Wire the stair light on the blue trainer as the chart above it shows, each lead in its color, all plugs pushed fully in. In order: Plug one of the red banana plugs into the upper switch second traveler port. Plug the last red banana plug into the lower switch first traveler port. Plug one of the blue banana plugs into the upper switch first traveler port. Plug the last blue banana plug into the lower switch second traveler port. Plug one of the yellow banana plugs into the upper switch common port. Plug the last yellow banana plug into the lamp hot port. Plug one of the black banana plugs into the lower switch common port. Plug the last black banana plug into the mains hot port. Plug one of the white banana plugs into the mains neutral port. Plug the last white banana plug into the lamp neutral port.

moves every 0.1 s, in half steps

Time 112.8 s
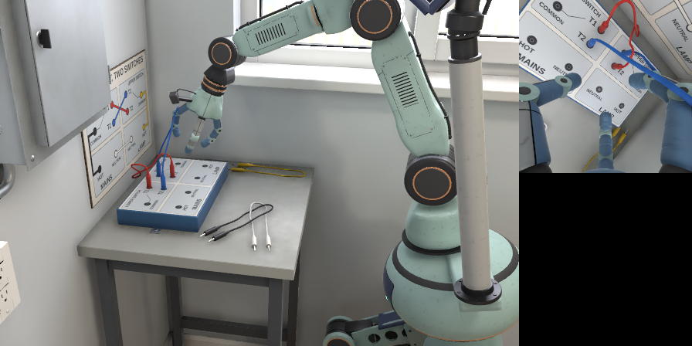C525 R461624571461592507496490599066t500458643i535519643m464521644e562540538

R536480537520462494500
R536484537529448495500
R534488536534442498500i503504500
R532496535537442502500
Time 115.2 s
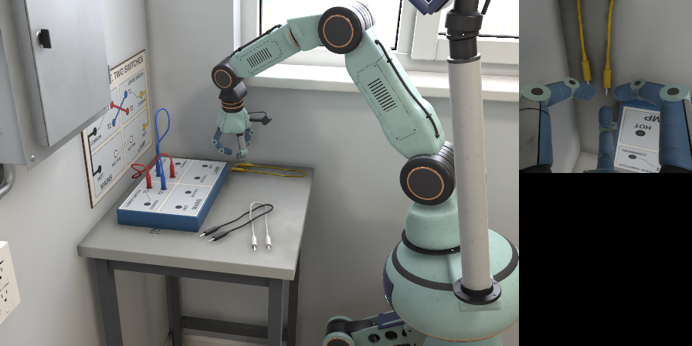C525 R488649607506598519439519423026t500478632i518510632m482510632e549550551

hold
hold
hold
hold
R500496500501510503500
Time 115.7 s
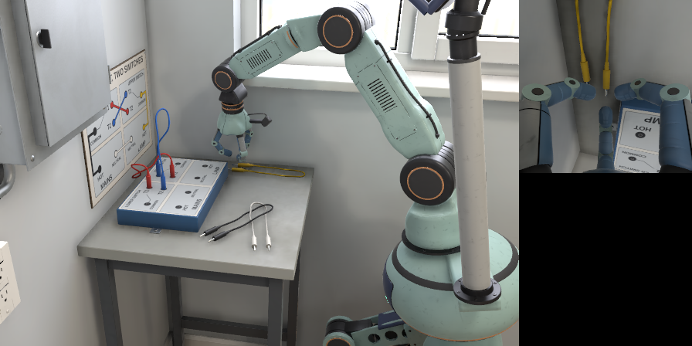C525 R488649607506598519438518424026t500478632i518510632m482511633e549550552

R500494500501522506500
R501494498502534508500
R501496498502546511500
R501498498504558512500
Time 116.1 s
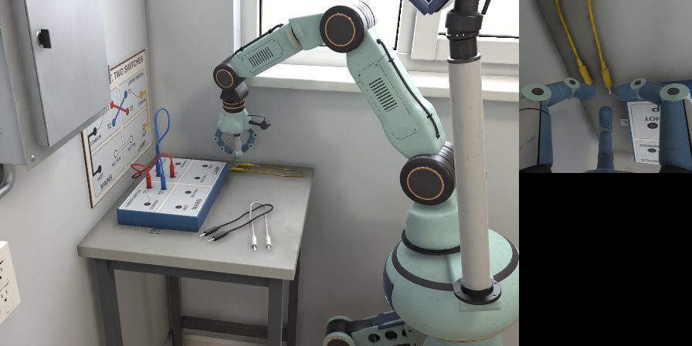C525 R488648606505598519417515446026t500478632i518510632m482511633e550549551

R501498498505566515500
R502498497504568517500
R504498498502570515500
R504500498502570515500
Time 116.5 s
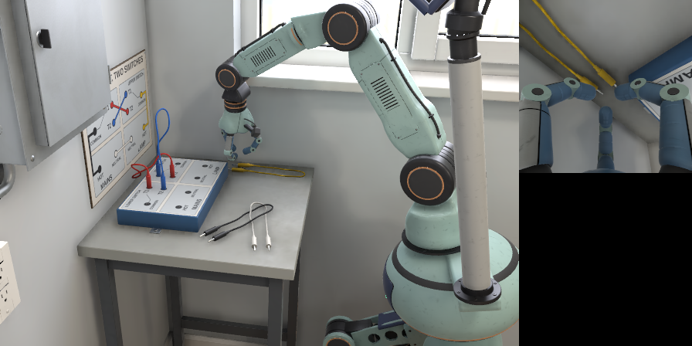C525 R489648606503598520400504495026t500478632i518510632m482511633e551548550

R501502498502568515500
R501500498501568517500
R504500498501568517500
R504502498502570515500
